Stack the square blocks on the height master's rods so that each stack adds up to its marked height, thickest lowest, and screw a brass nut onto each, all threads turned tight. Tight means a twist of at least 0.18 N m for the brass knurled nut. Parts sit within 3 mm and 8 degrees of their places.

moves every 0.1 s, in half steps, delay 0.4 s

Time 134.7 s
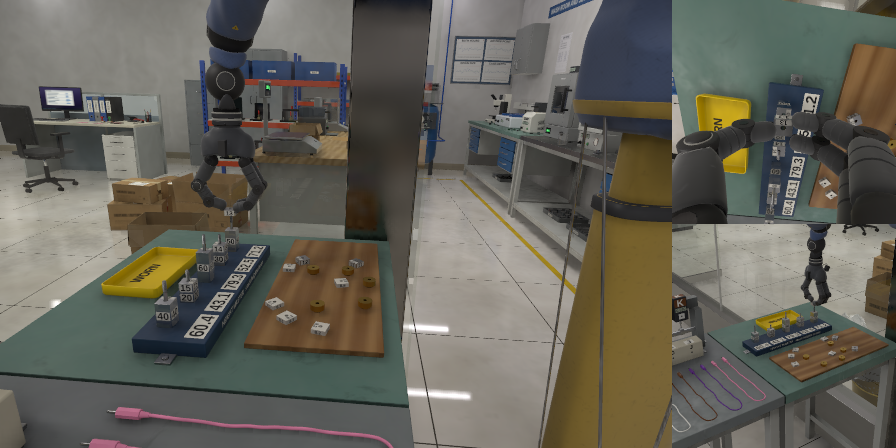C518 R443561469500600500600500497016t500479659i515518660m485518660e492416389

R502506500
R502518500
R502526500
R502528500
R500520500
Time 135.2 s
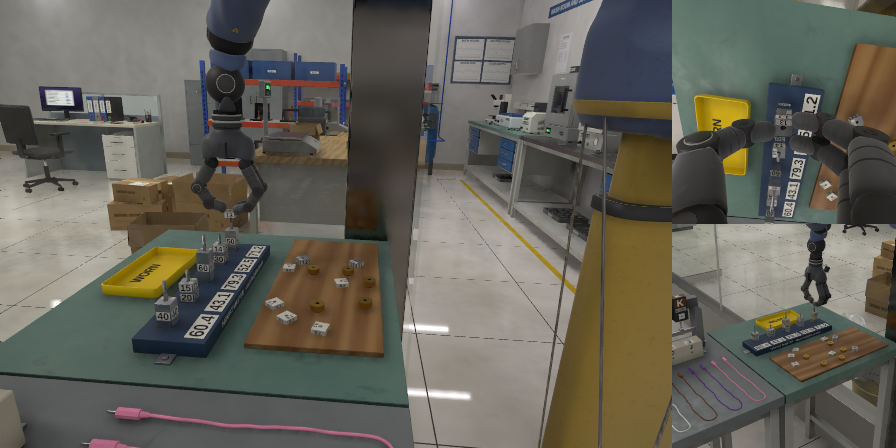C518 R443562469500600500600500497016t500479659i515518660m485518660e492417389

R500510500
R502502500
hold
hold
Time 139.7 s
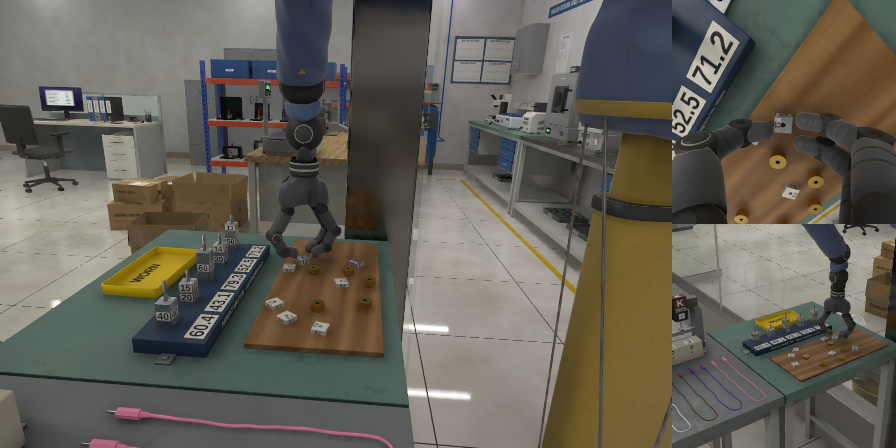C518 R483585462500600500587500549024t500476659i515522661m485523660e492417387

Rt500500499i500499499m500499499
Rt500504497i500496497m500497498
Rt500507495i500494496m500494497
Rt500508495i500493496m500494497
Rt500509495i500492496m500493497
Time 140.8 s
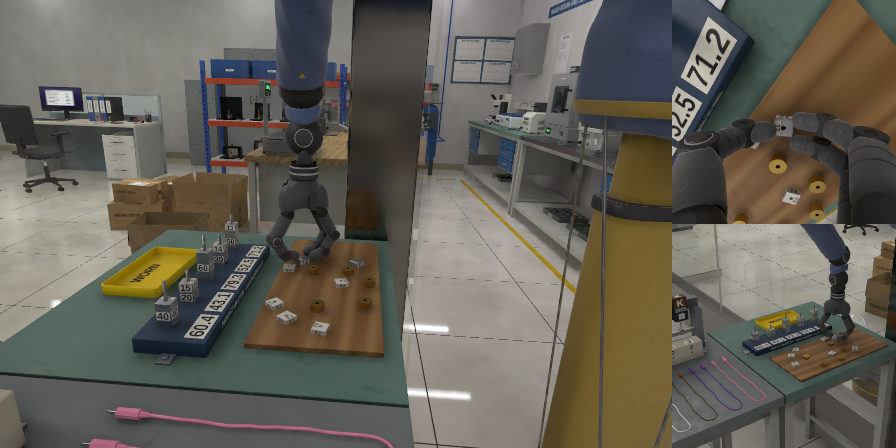C518 R483586462500600500587500549017t500479659i515519660m485519660e492419388

R454450424500516500500
R445452409500518500500
R440458403500520500500
R438462400500522500500
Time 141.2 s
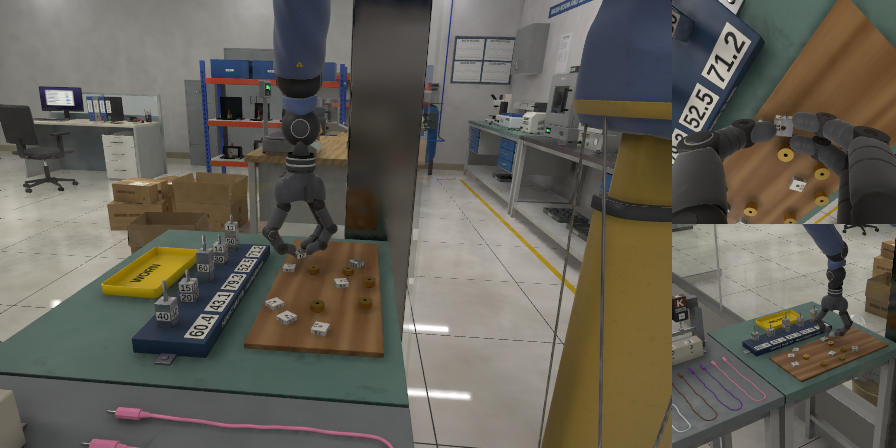C518 R481580458500600500589500546017t500479659i515518660m485519660e493414385

R438466400500522500500
R438466398500522500500e514466477
R436468398500522500500
R436472400500522500500
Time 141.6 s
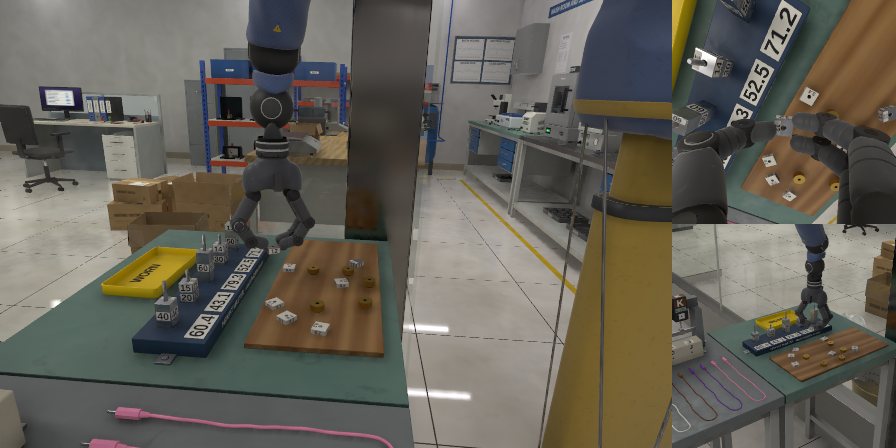C518 R468571439500600500594500533017t500479659i515518660m485519660e496399377

R438476398498522500500
R438478402498522502500
R445484413500518502500
R454490428500516502500
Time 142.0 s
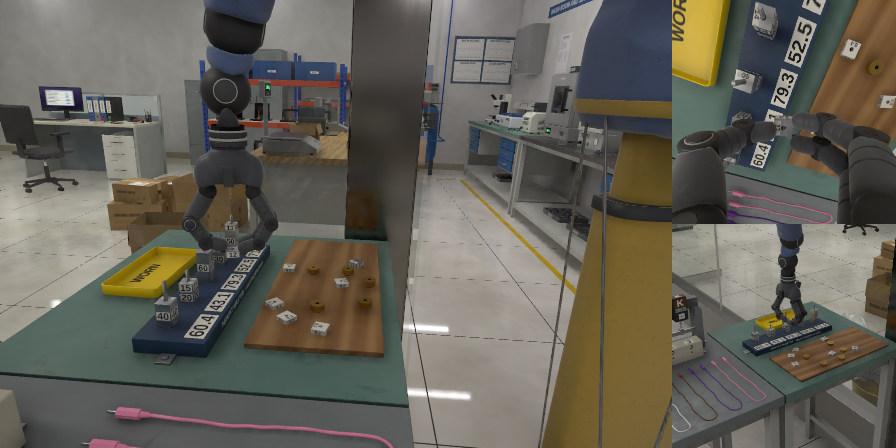C518 R454565417500600500599500517017t500479659i515518660m485519660e501388371

R470496449498512500500
R484502471498506500500
R493502491
R500498500500500502500
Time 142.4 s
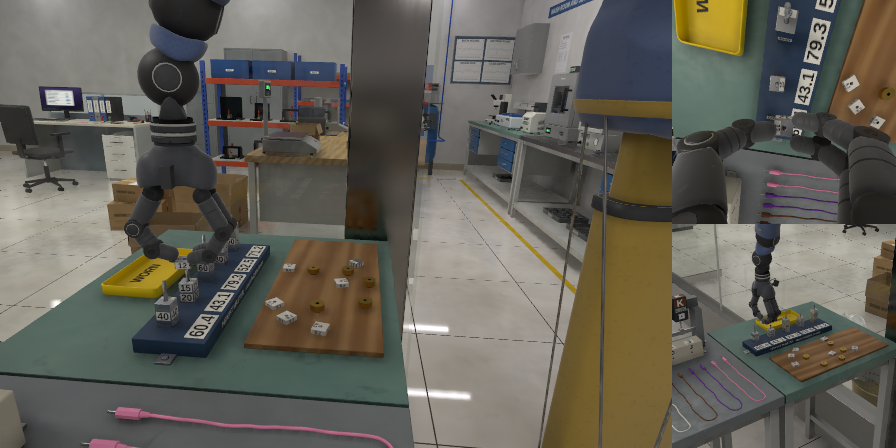C518 R441562397500600500600500502017t500479659i515518660m485519660e503383370

hold
hold
hold
hold
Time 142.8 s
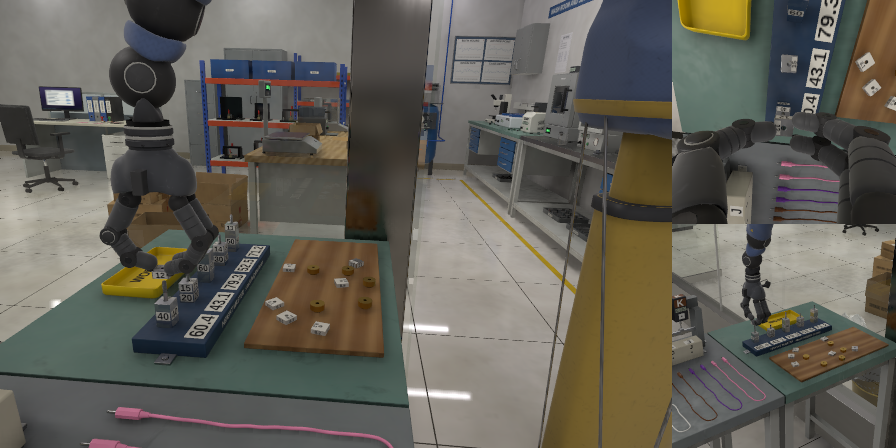C518 R437562391500600500600500498017t500479659i515518660m485519660e502384371

hold
R502498504
hold
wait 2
R500498502
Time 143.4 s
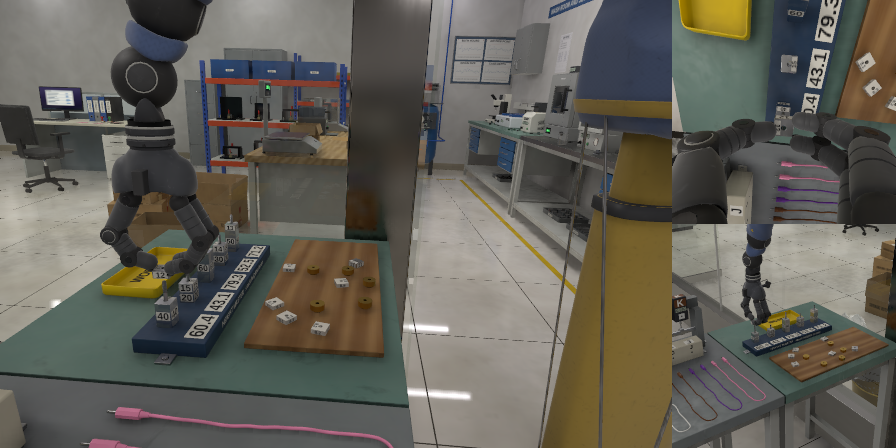C518 R437562391500600500600500498017t500479659i515518660m485519660e502384370

R500500502
R500500502
hold
hold
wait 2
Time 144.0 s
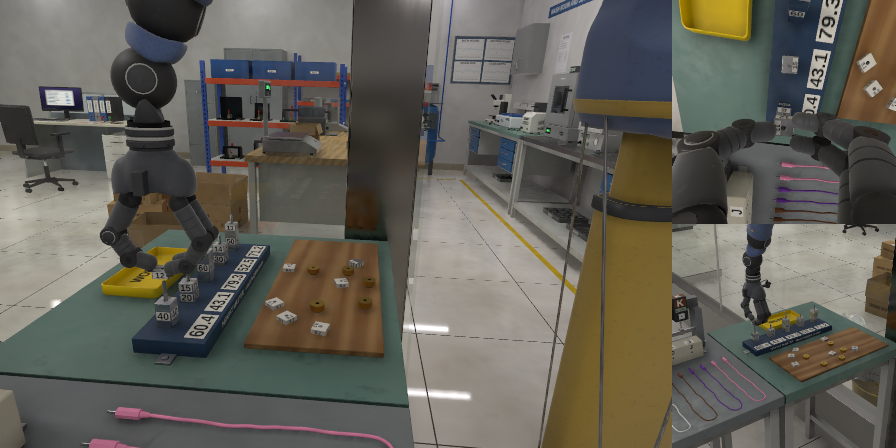C518 R437563391500600500600500498017t500479659i515518660m485519660e502384371

R502500502
R502504502
R502506502
R502506502
R504504502
R504502502
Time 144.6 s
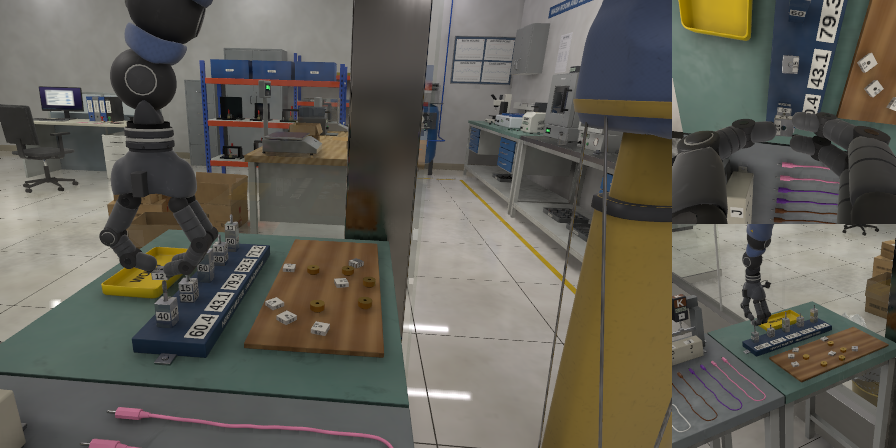C518 R437563391500600500600500498017t500479659i515518660m485519660e502385371

R502500502
hold
hold
hold
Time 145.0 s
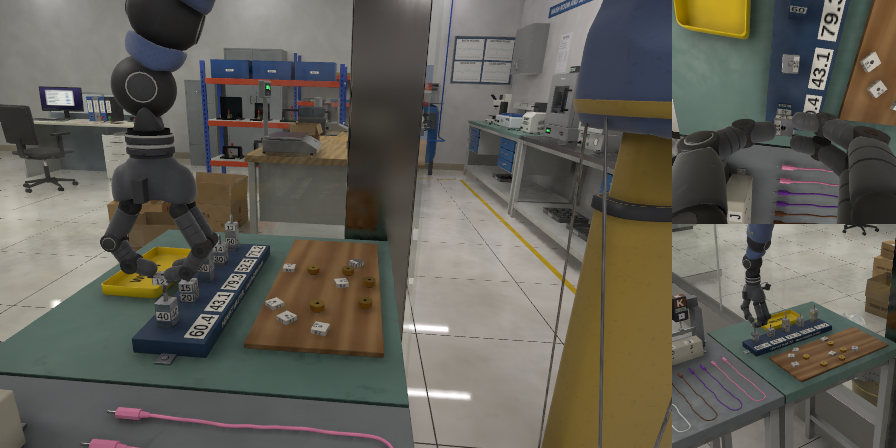C518 R437565391500600500600500498017t500479659i515518660m485519660e501386371

R502506502
R502516502
R502524502
R502528502
R504522502
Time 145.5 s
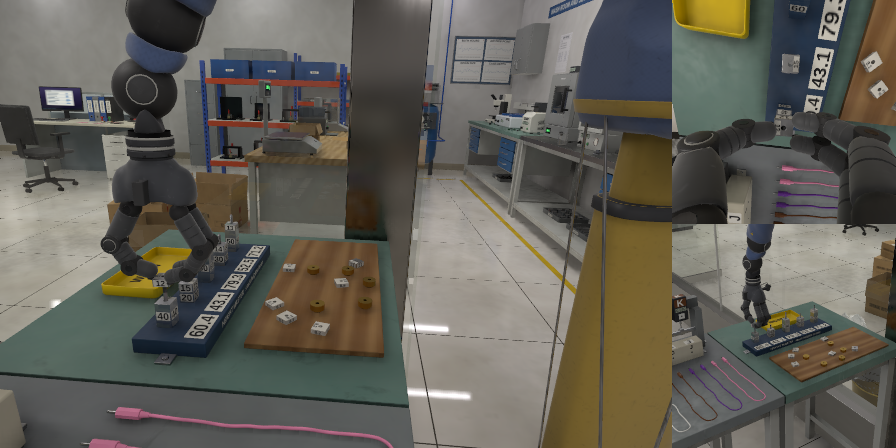C518 R437566391500600500600500498017t500479659i515518660m485519660e501386371

R502510502
hold
hold
hold
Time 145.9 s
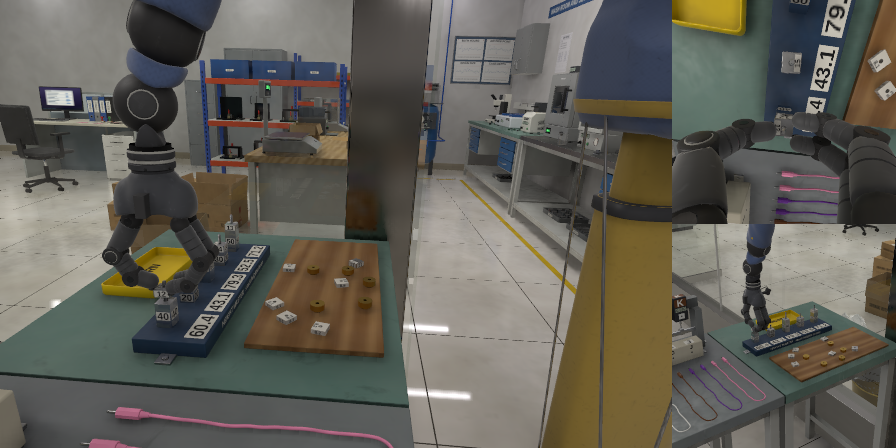C518 R437571391500600500600500498017t500479659i515518660m485519660e499391373

R502498502
Rt500507497i500494498m500494498
Rt500502499i500498499m500498499
Rt500499500i500501500m500501500
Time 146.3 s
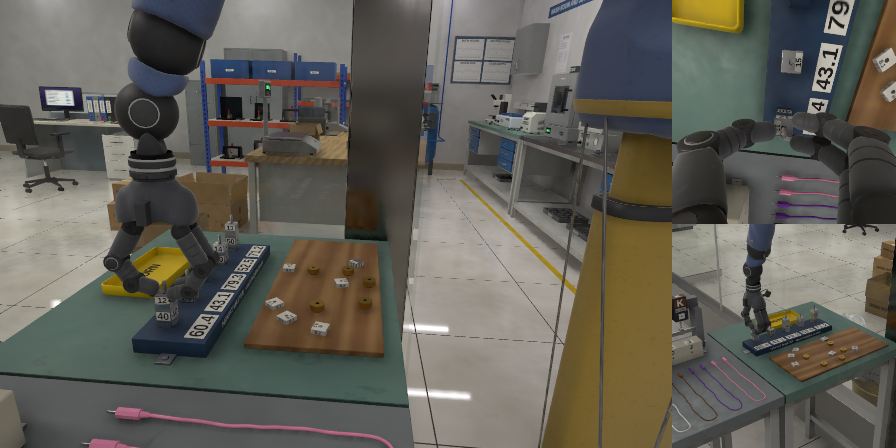C518 R437573391500600500600500498017t500480659i515519660m485519660e499392373

Rt500498500i500502500m500502500
Rt500496500i500504500m500504500
hold
Rt500498500
hold
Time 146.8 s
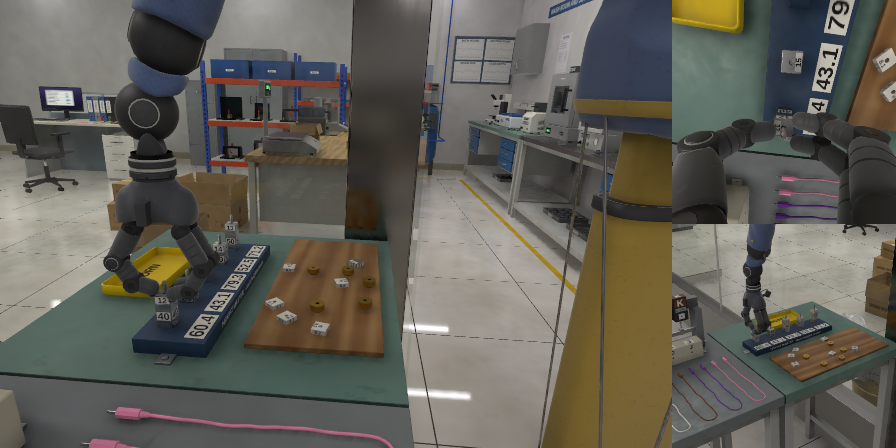C518 R437573391500600500600500498017t500479659i515519660m485519660e499392373

hold
R502484502e498510498
R504470502e503498492
R507454507500502500500
R517446515500506498500
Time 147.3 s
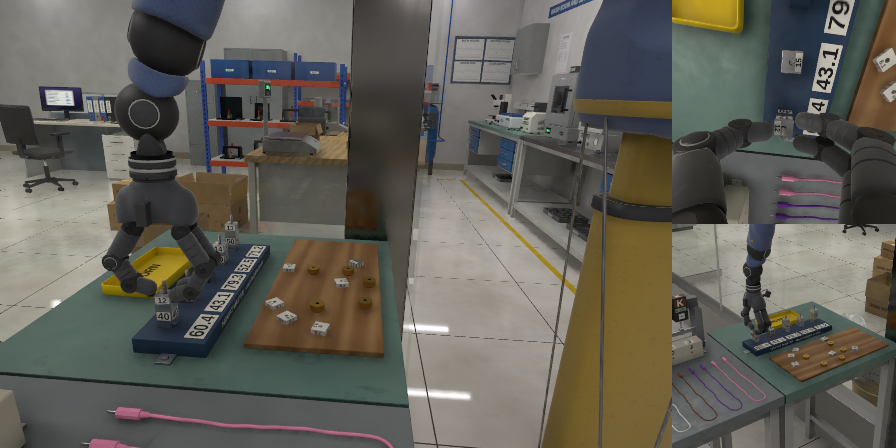C518 R437573391500600500600500498024t500476659i515522660m485522660e499392373

R541454538500512498500
R563468560500518500500
R580486575500522500500
R587496584498526500500
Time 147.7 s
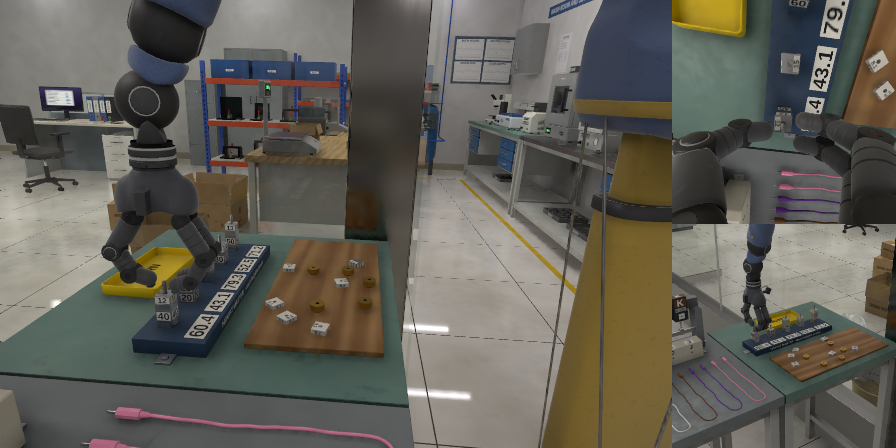C518 R437568392499600500600501497024t500476659i515522660m485523660e501388371

R591506586498528498500e491514515
R591512586500526498500
R591516584502526498500
R593518584500526500500
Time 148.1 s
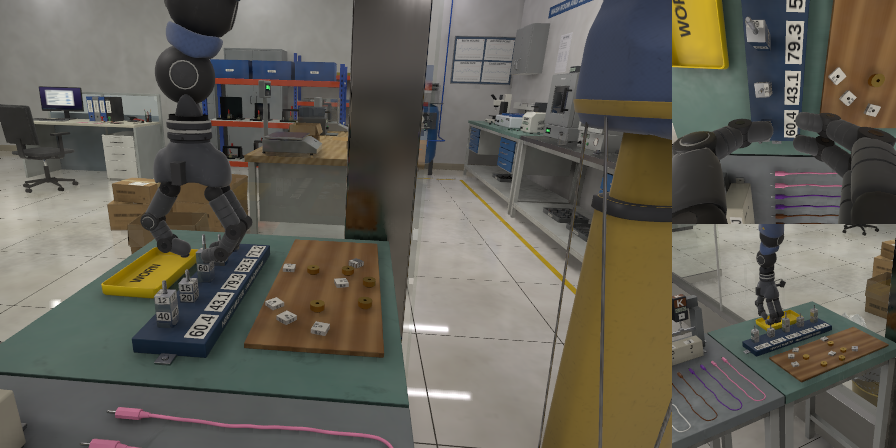C518 R449561403499600500599501485024t500476659i515522660m485523660e504380371

R591520584500526500500
R591522584500526498500
R591524584500526498500
R589526584500526500500
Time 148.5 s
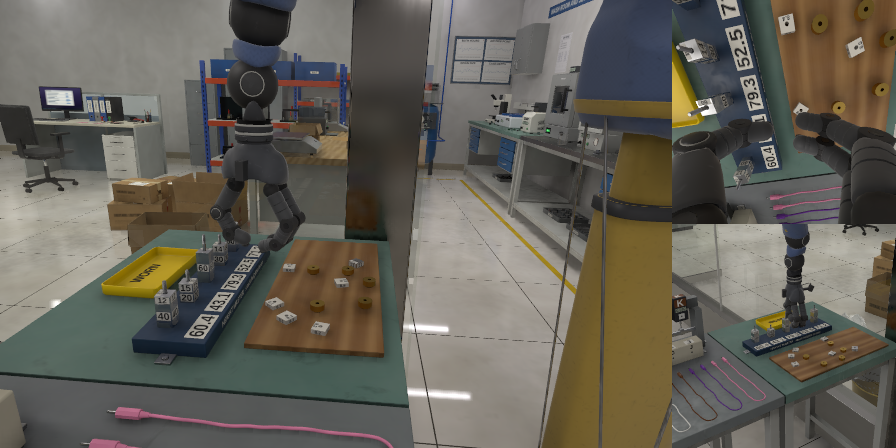C518 R469563420500600500594500465024t500476659i515522660m485523660e502381374

R587528582500526500500
R586530579500526500500
R578530569500522500500
R565528558500518500500
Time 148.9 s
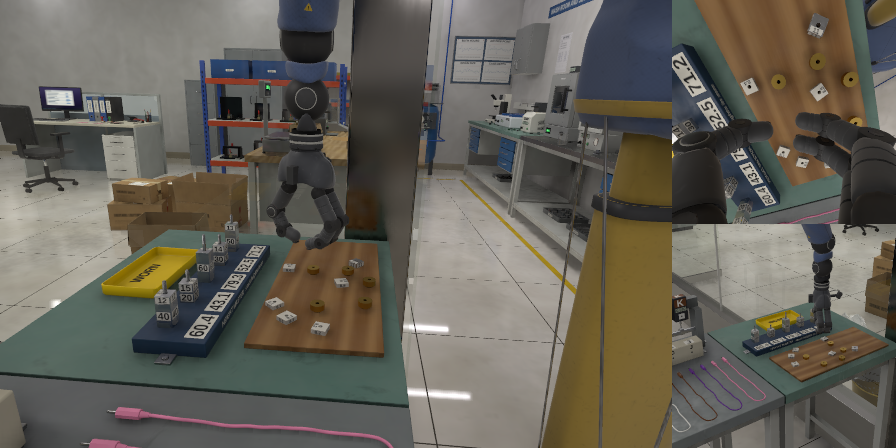C518 R489568438500600500585500447024t500476659i515522660m485523660e499389379

R545522538500512498500
R526516522500506500500
hold
R504500502500502500500
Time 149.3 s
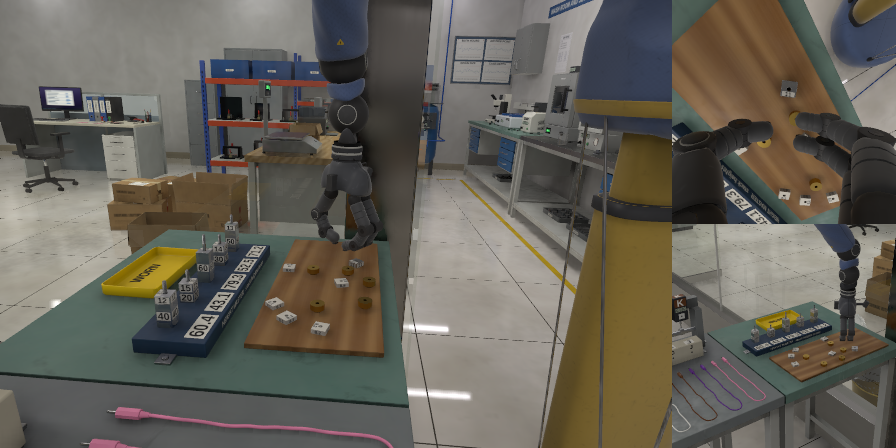C518 R506575454500600500574500432024t500476659i515522660m485523660e494404386

hold
hold
hold
hold
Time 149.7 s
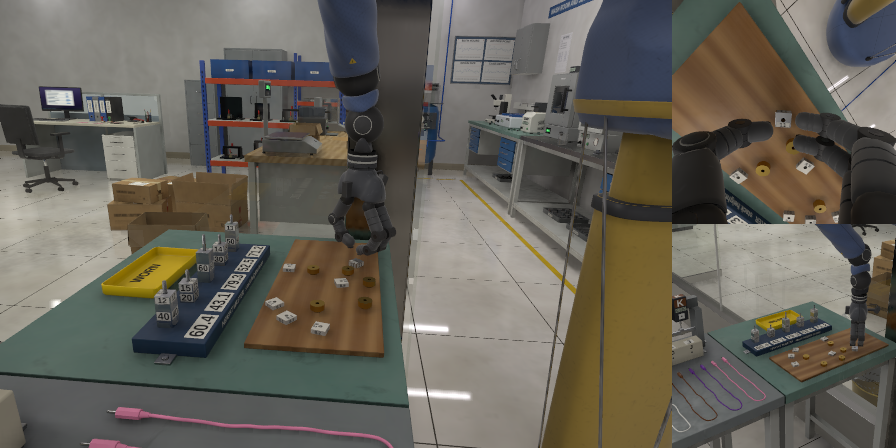C518 R513579460500600500569500428024t500476659i515522660m485523660e492412389

hold
R502498498
hold
hold
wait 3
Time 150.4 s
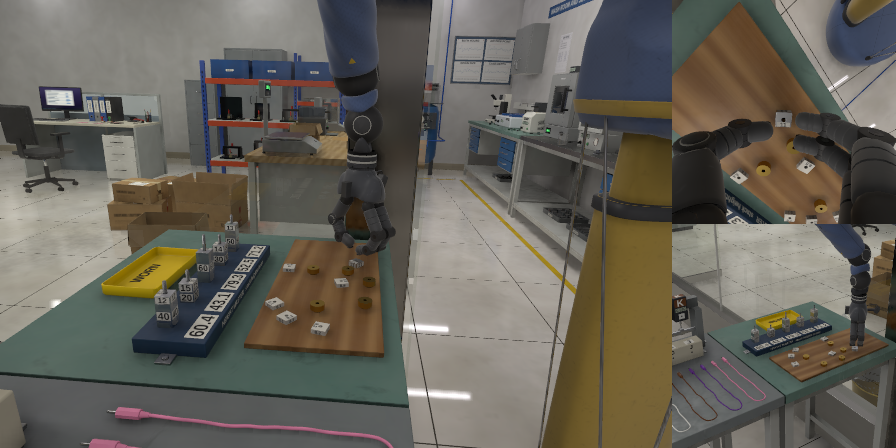C518 R513579460500600500569500427024t500476659i515522660m485523660e492412389

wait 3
R502506500500498500500
R502518500
R502524500
R502524500
R502520500
R502514498t500506500i500496500m500496500
Ri500495500m500495500
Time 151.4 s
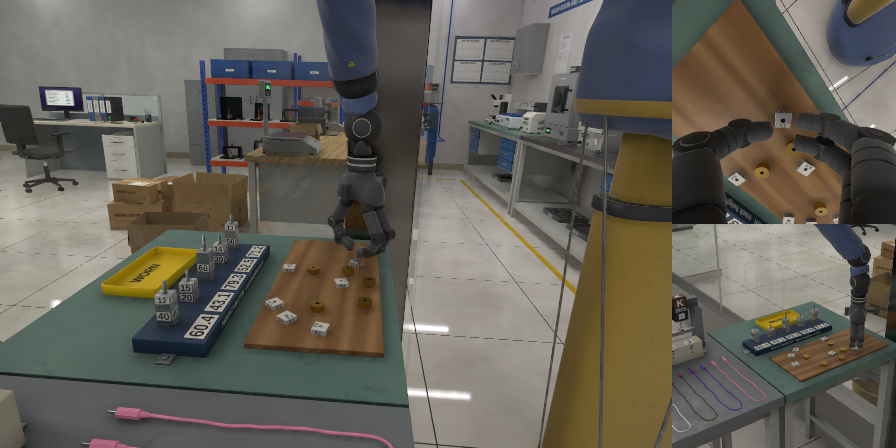C518 R513581460500600500569500428024t500476659i515522660m485523660e492414389

Rt500506500i500495500m500495500
R502498500t500504500i500495500m500495500
Rt500501498i500498499m500498499
Rt500504496i500496497m500496497
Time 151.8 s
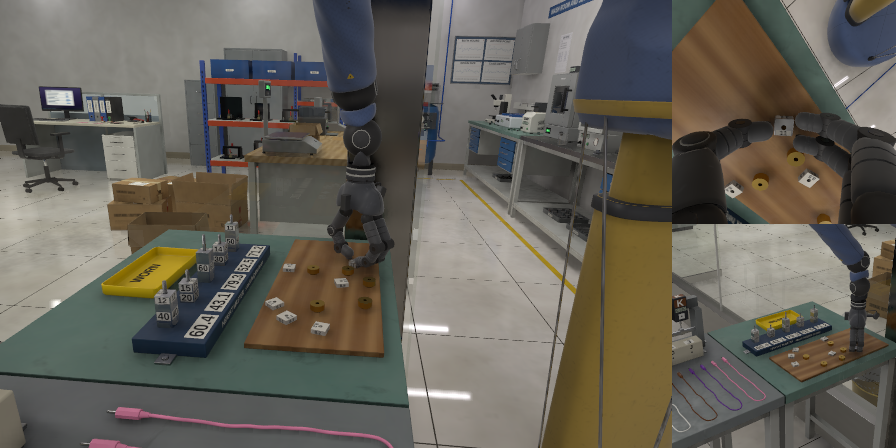C518 R513586460500600500569500428023t500477659i515522660m485522660e492417391

Rt500508495i500493496m500493496
Rt500509495
Ri500492497m500492497
Rt500510495
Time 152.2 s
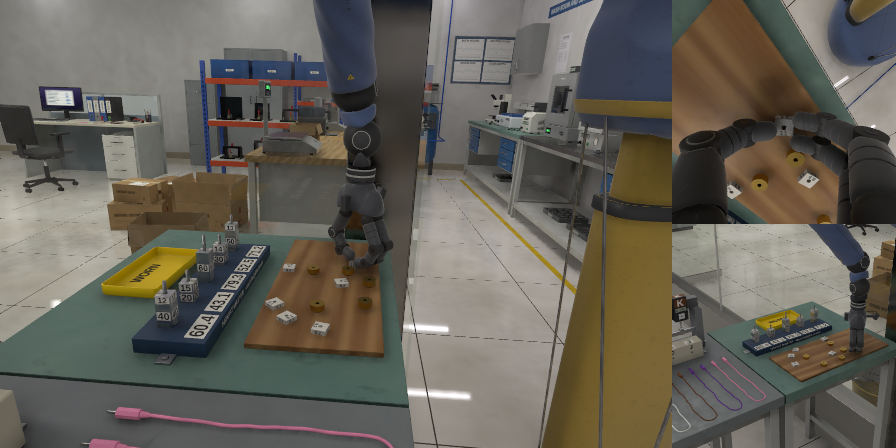C518 R513586460500600500569500428017t500480659i515519661m485519661e492417391

hold
hold
R502486500
R496472498500498500500
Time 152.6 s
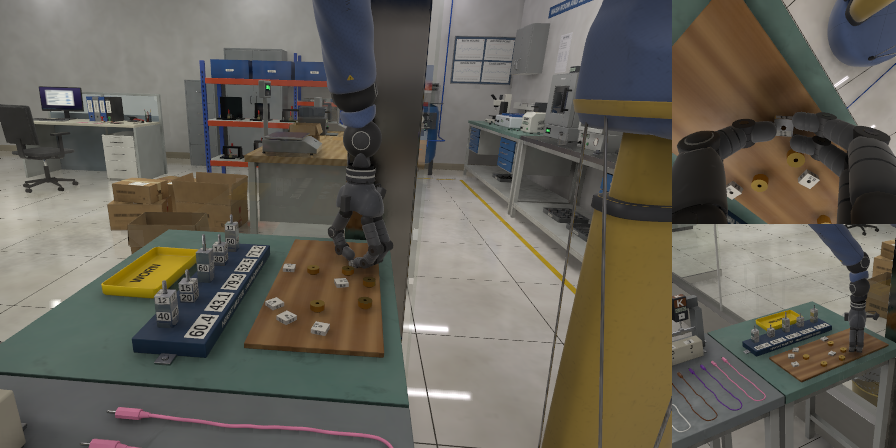C518 R513586460500600500569500428016t500480659i515518660m485518660e492417391

R479458490500492500500
R456448480500486500500
R432444470500478500500
R413444463500472500500
R403448460500470500500
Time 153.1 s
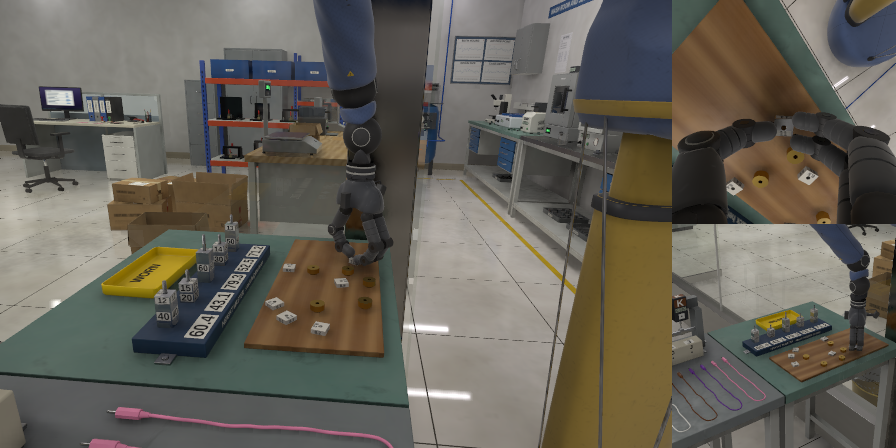C518 R512584460500600500570500428016t500480659i515519661m485519661e492415390

R397454457500470500500
R397458455500468500500
R397460455500468502500
R399464455500468502500
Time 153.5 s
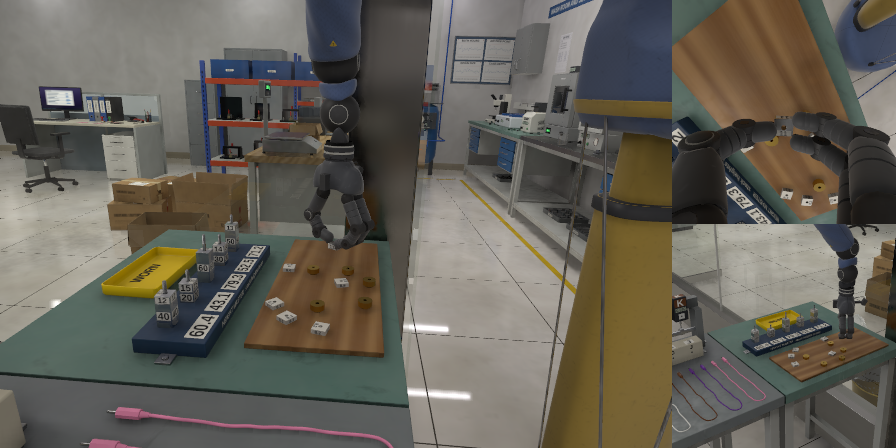C518 R498573454500600500580500440016t500480659i515519661m485519661e495402384

R397466457500468502500
R397470457500468502500
R399474457500468502500
R411480462500472502500
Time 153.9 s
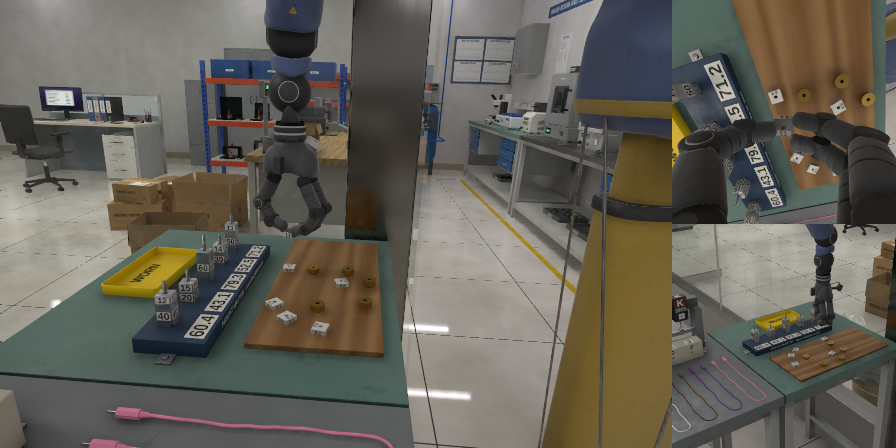C518 R476564444501600500592499460016t500480659i515519661m485519661e498391380

R428486470500476502500e494522499
R454494478500484502500e492526501
R473500488500492502500
R490502495500496502500
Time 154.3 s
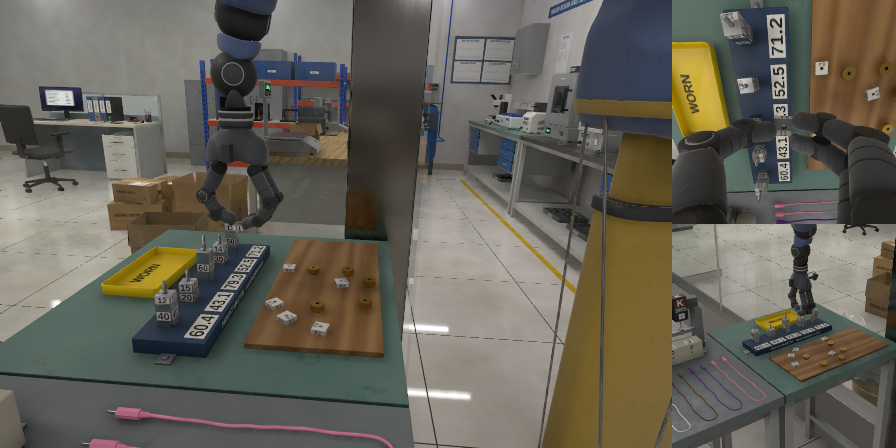C518 R453558435500600500599500484016t500480659i515519661m485519661e499388377

hold
hold
R502496502
hold
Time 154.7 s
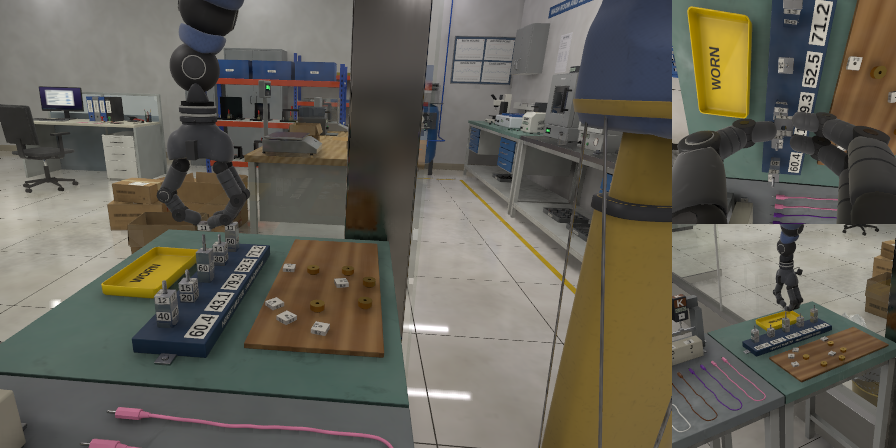C518 R441557430500600500600500497016t500480659i515519661m485519661e499390377

hold
R502502502
R500504502
R500502502500500498500
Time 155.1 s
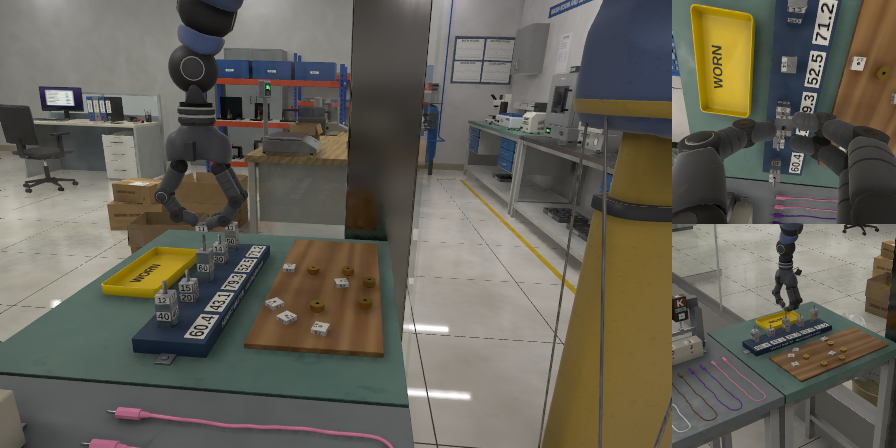C518 R440558430500600500600500497016t500480659i515519661m485519661e499390377

hold
hold
R504496500
hold
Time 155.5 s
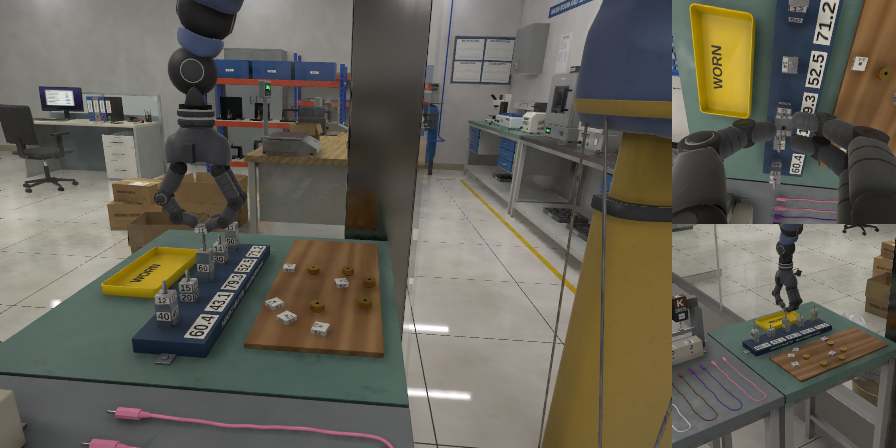C518 R440559430500600500600500497016t500480659i515519661m485519661e498391377

hold
hold
R502500502
R502502502
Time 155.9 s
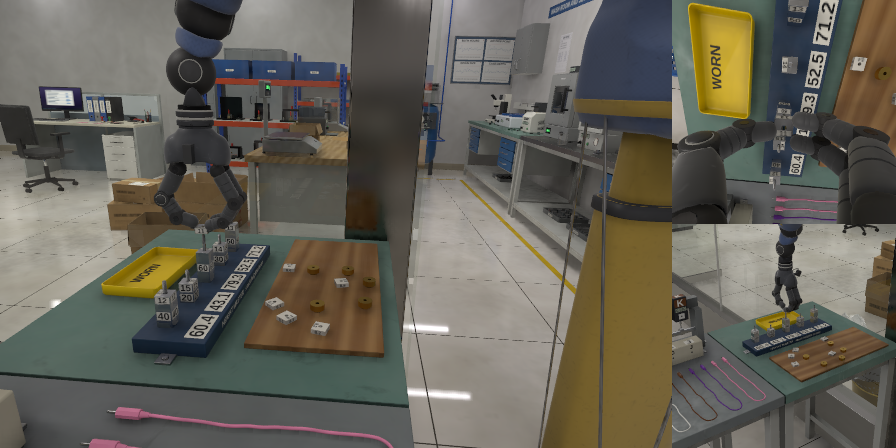C518 R440559430501600500600500497016t500480659i515519661m485519661e498391377

R502504500
R502504500
R502504500
R502502500
hold
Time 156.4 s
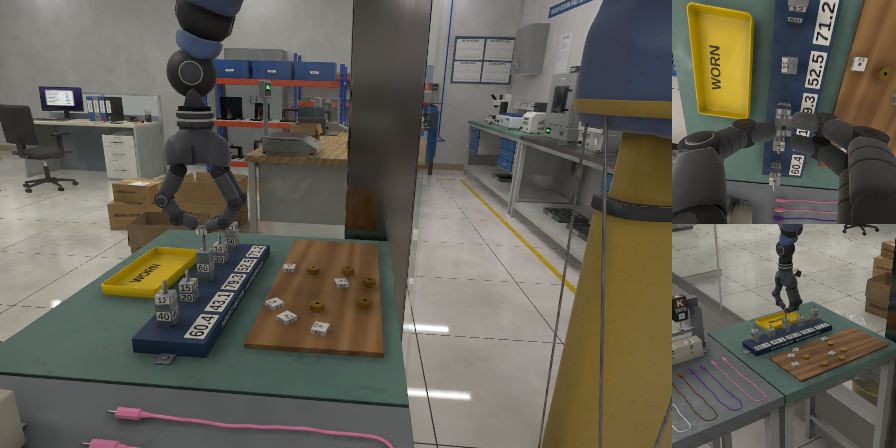C518 R440559430501600500600499497016t500480659i515519661m485519661e498392377

R502498502
hold
hold
R502506500
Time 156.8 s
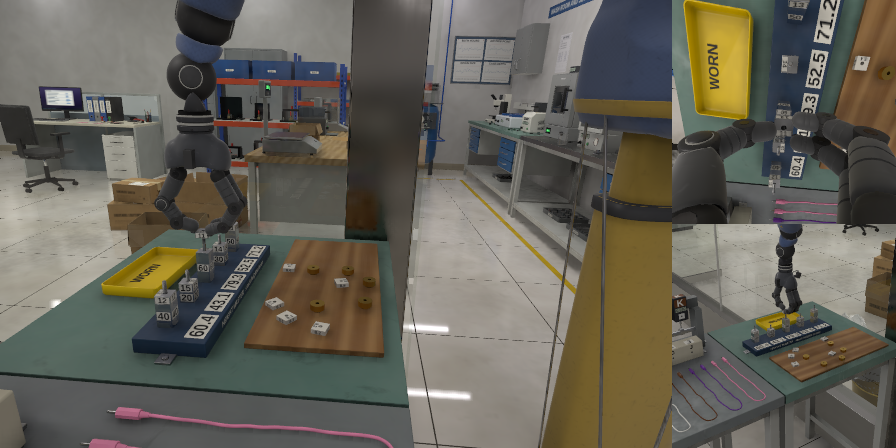C518 R440561430501600500600499497016t500480659i515519661m485519661e498393378

R502516500
R502524502
R502526502
R502520500
R502510500500500502500
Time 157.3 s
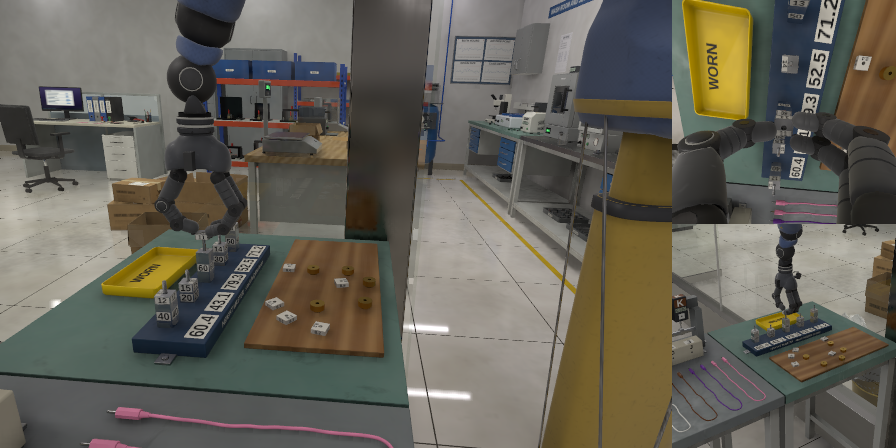C518 R440562430501600500600499497016t500480659i515519661m485519661e498393378

hold
hold
hold
Rt500505498i500496498m500496498
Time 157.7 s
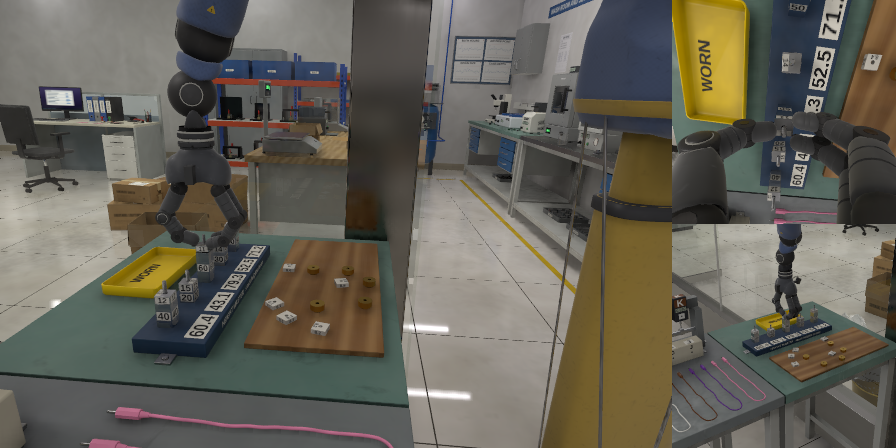C518 R440568430501600500600499497016t500480659i515519661m485519661e496397380

Rt500501500i500499500m500499500
Rt500498500i500502500m500502500
Rt500497500i500503500m500503500
Rt500495500i500505500m500505500
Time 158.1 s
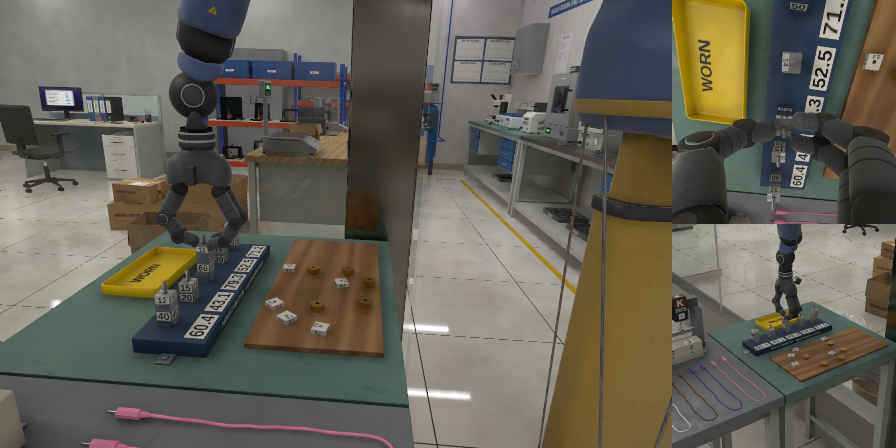C518 R440568430500600500600500497016t500480659i515519661m485519661e496397380

Rt500497500i500503500m500503500
Rt500499499
hold
R502492502i500500499m500500499
R502480502
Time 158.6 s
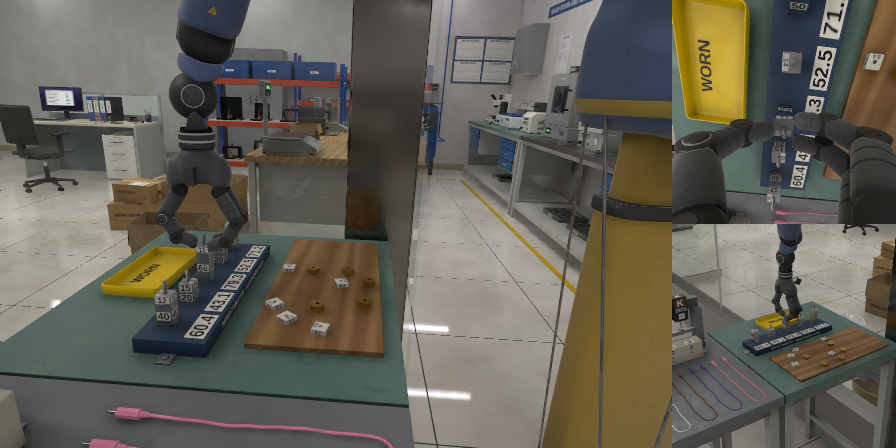C518 R440568430500600500600500497023t500476659i515522661m485522661e496397380

R506464501500502500500
R510448501500504500500
R526450504500514500500
R552464506500528500500
R578486509498544500500
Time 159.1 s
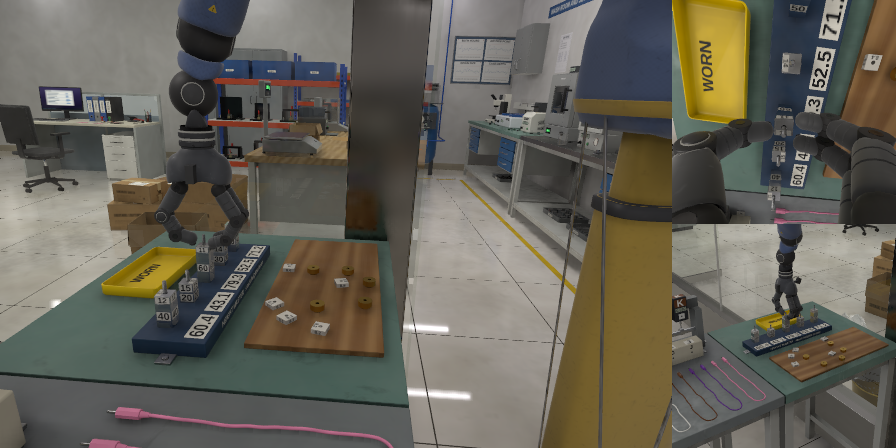C518 R440566430500600500600500497024t500476658i515523660m485523660e497396379

R597504510498558500500
R609520513500566498500e499498508
R613530514500566498500
R613536514500566498500
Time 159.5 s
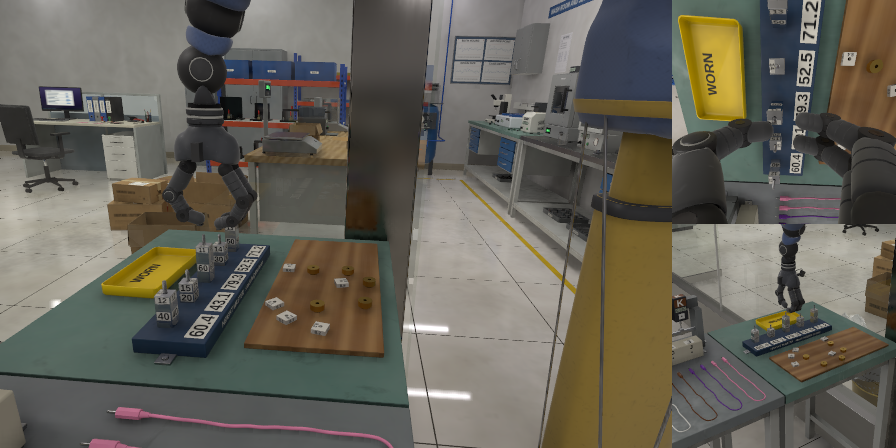C518 R446557431500600500599500486024t500476658i515523660m485523660e499388376

R613540512500566498500
R609544511500564498500
R605548511500560500500
R592546510498554500500
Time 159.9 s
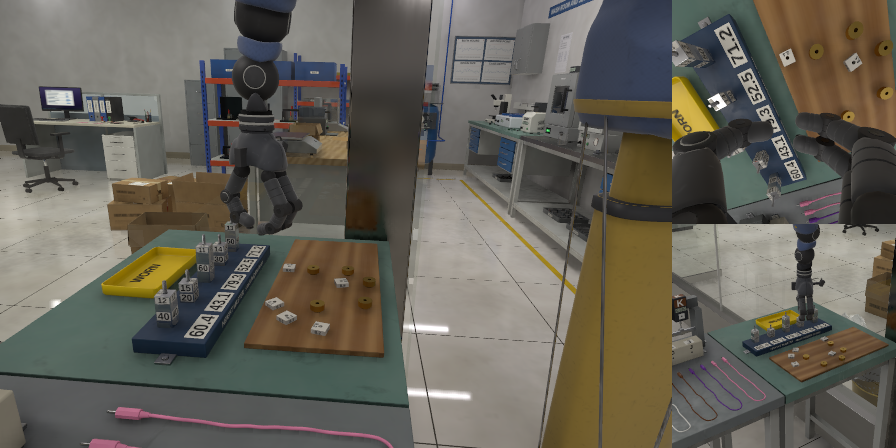C518 R468561433499600500582500443024t500476658i515523660m485523660e501384377

R576540508500544498500
R554534507500532498500
R532524503500518500500
R518514502500508500500
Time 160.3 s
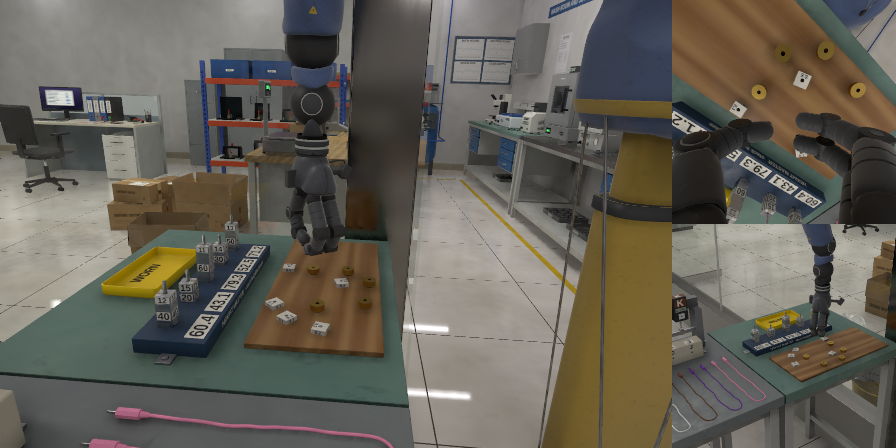C518 R491571435500600500546500411024t500476658i515523660m485523660e498388382

R508504501
hold
hold
hold
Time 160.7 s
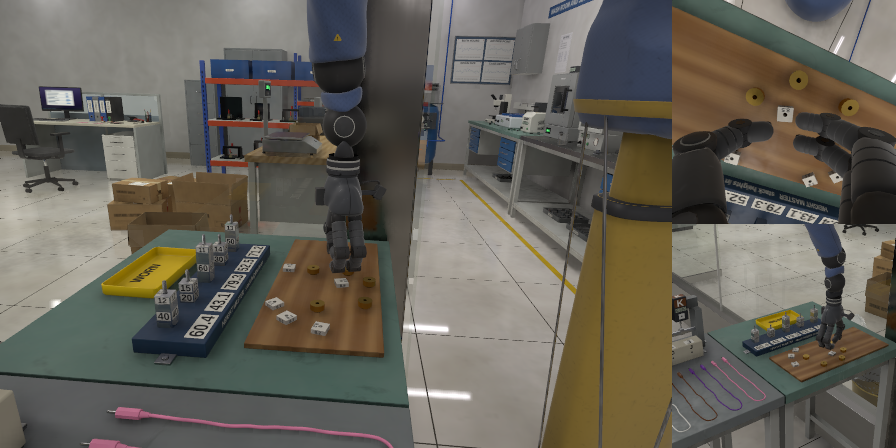C518 R504579436500600500522500402024t500476658i515523660m485523660e496395385

hold
hold
hold
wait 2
R502508500
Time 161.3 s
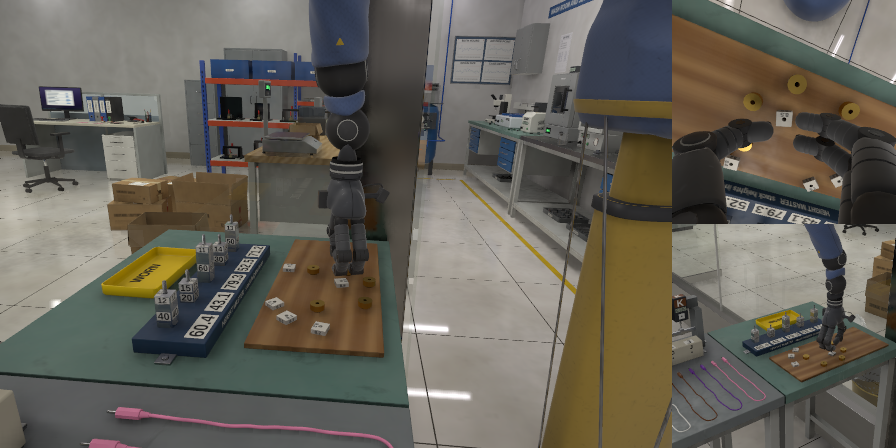C518 R504580436500600500522500402024t500476658i515523660m485523660e496396385

R502520500
R502526500
R502526500
R502520500
R502512500t500504500i500496500m500496500
R502504502t500505500i500495500m500495500
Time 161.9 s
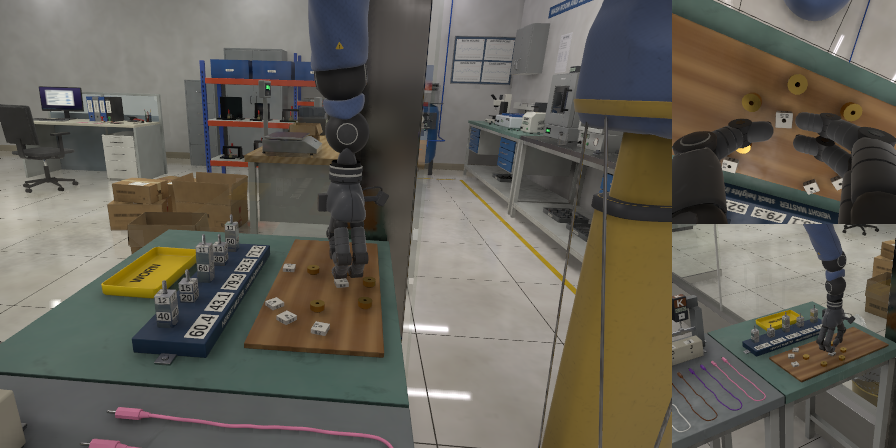C518 R504582436500600500522500402024t500476658i515523660m485523660e495398386

hold
Rt500503500i500495500m500495500
Rt500500499i500499499m500499499
Rt500503497i500497498m500497498
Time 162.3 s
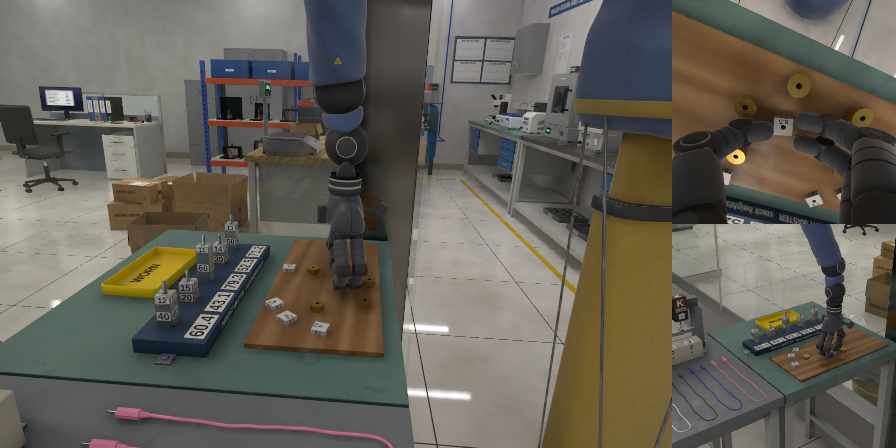C518 R504587436500600500522500402023t500477658i515522660m485522660e494402387

Rt500507495i500494496m500494496
Rt500508495
Rt500509496i500493497m500493497
hold
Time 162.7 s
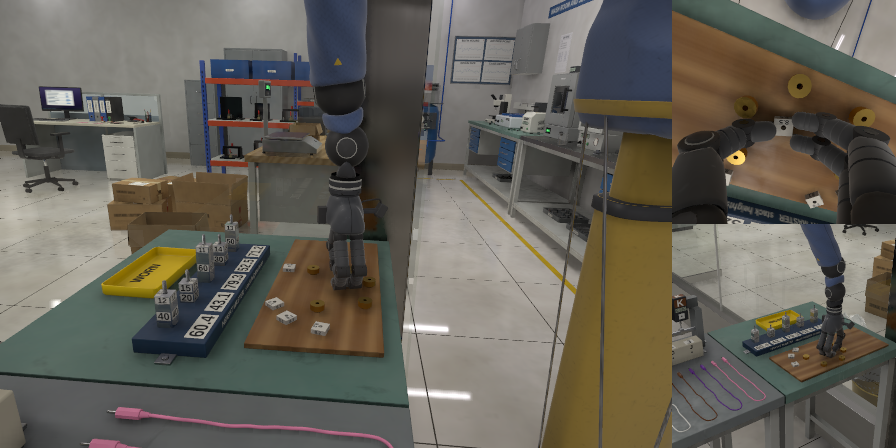C518 R504587436500600500522500402017t500479659i515518660m485518660e494402387

hold
R502486500t500509495
R498474502500498500500
R481460506500486500500
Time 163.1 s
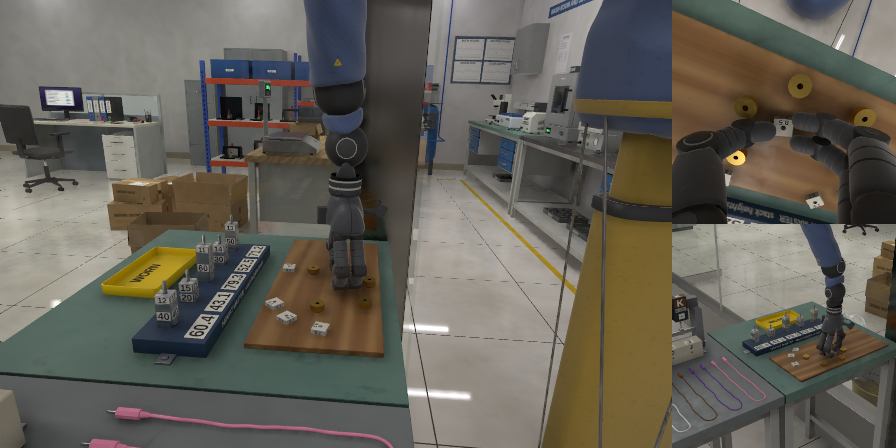C518 R504587436500600500522500402017t500479659i515518660m485518660e494402387

R459452509500472500500
R431450514500458500500
R412452521500444500500
R398456523500436500500
